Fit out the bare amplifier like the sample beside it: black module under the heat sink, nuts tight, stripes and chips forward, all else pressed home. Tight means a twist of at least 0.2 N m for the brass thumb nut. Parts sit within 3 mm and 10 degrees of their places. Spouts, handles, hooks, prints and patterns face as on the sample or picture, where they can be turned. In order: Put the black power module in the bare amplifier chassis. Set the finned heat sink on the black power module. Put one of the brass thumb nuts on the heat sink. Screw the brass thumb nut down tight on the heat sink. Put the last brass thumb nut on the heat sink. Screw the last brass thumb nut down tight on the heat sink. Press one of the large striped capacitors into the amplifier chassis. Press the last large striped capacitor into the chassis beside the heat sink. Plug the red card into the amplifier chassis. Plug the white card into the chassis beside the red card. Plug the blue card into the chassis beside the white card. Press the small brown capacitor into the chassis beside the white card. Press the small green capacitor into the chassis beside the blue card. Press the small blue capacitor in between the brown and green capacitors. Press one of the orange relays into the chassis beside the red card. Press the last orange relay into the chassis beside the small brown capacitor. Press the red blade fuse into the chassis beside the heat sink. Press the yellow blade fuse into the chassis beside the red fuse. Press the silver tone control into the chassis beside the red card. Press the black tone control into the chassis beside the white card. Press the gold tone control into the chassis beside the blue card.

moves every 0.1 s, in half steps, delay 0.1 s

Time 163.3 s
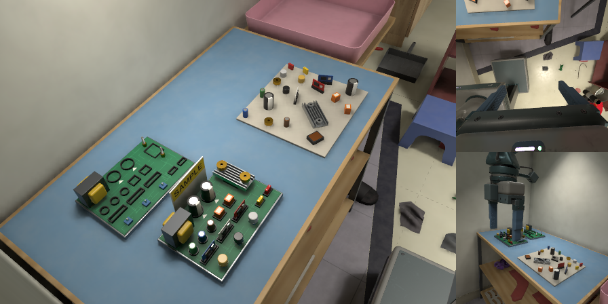C549 R638624428499600500553500585110e640536346

hold
B500500503
B500500510
B501500521
B501500533
R498500500 B502500543
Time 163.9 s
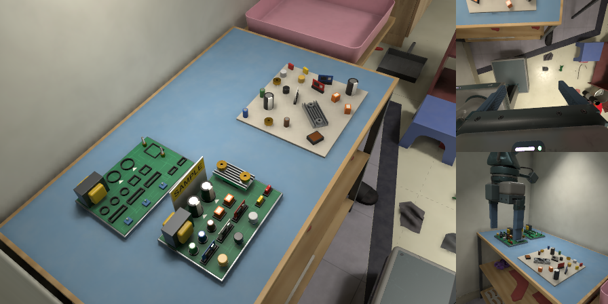C549 R636624428499600500551500586110e640536345

B502500552
B503500560
R498500498 B503500567
B503500574
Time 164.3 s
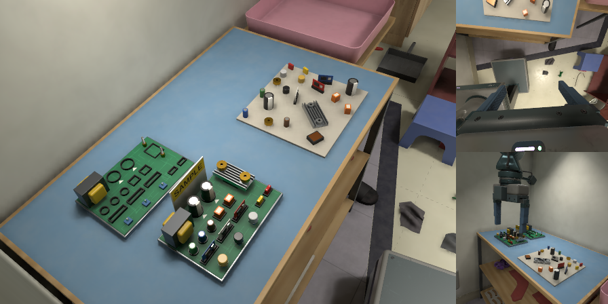C549 R621624425499600500538500592110e637536344

B503500579
B503500584
B503500586
B503500588
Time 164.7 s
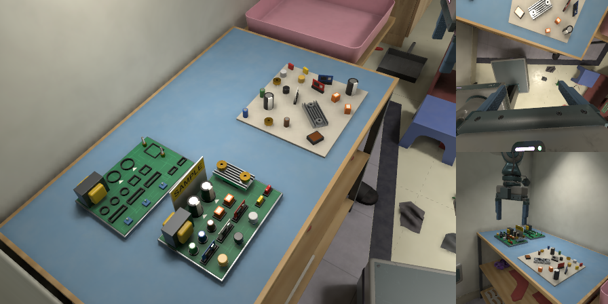C549 R600624416499600500518500598110e633536340

B503500588
B503500586
B504500583
B504500579
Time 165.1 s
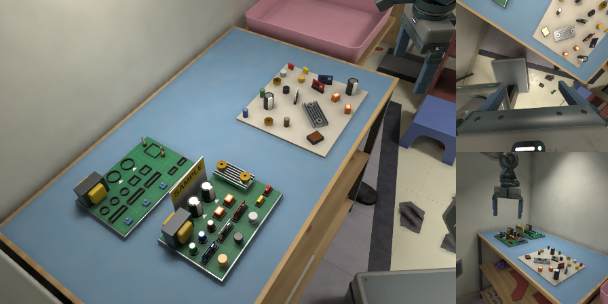C549 R580624401499600500493500600110e630536336

B503500574
B502500568
B502500559
B502500551
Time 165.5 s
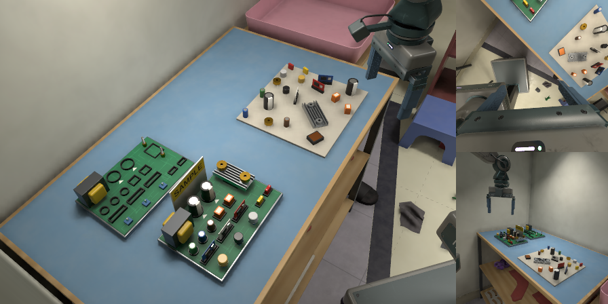C549 R565624385499600500473500596110e628536331

B502500541
R500500502 B502500531
B501500520
hold
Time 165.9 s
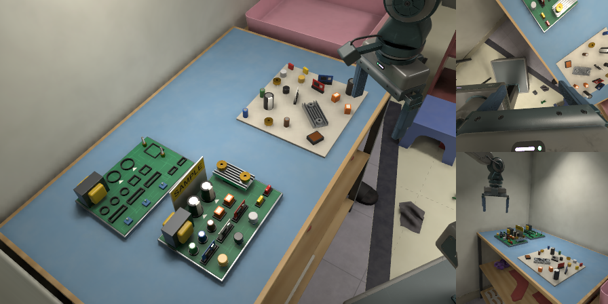C549 R558624374499600500461500592110e628536328

R502500502 B501500498
B504500487
B508500476
R498500500 B512500465
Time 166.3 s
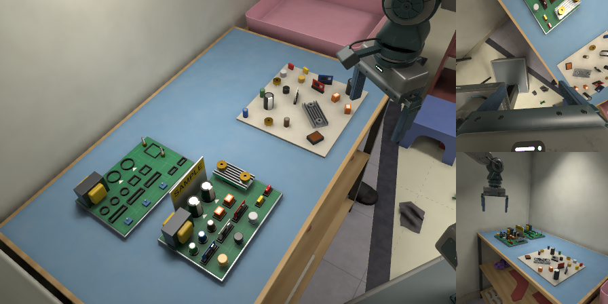C549 R558624373499600499460500592110e627536328

B516500456
B519499447
R500500502 B521499439
B524499432
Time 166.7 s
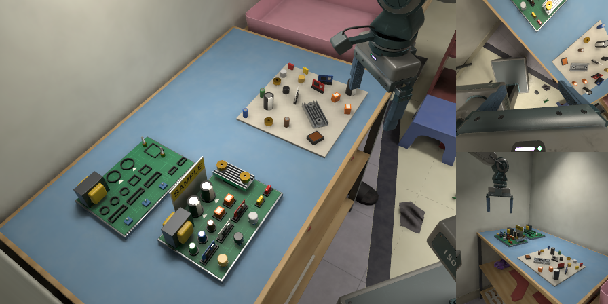C549 R558624381499600500471500596110e621536329

B526498427
B528498420
B529498416
B530498415
